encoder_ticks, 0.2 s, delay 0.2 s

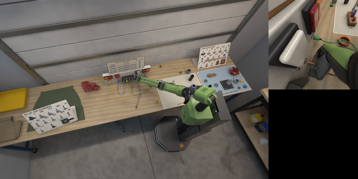R joints 35 37 53 -94 162, 503 -604 29, 44 -43 -79, -90 -17 -41, 4, tips 20 31 107, 19 54 109, 7 45 63, -10 43 56. Torso joints 670. Base. Camera 600 365 1600, -3 -46 -89, -100 6 0
2449,2464,2646,983,3889,4,20,31,107,19,54,109,7,45,63,-10,43,56,670,0,0,2048

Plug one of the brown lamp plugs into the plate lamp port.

2464,2471,2622,996,3878,0,18,37,104,21,41,100,7,45,63,-10,44,55,670,0,0,2048
